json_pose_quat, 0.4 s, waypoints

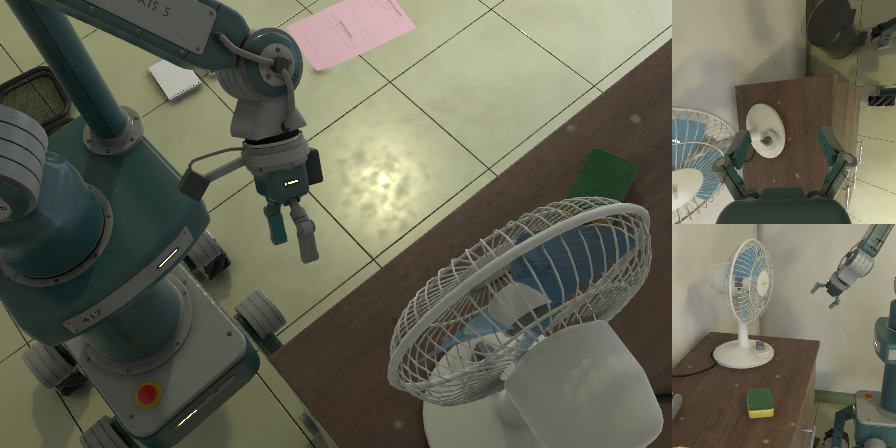R 353 190 988, 57 -38 -73, -79 1 -62, 70. Camera 696 44 1699, -42 25 -88, 66 74 -10
{"arm": {"position": [0.353, 0.190, 0.988], "rotation": [0.096, -0.607, 0.704, -0.356], "gripper": 0.070}}

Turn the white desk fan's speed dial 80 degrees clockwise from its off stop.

{"arm": {"position": [0.396, 0.203, 0.953], "rotation": [0.164, -0.527, 0.811, -0.194]}}
